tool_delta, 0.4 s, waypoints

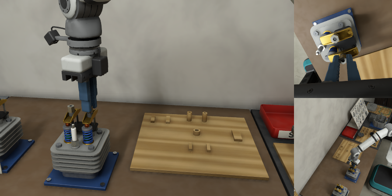R -130 278 605, 0 100 0, 36 0 93, 13. Base. Camera 450, 0 40 92, 100 0 0

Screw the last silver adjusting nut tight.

R500500500500500610487 B500500500
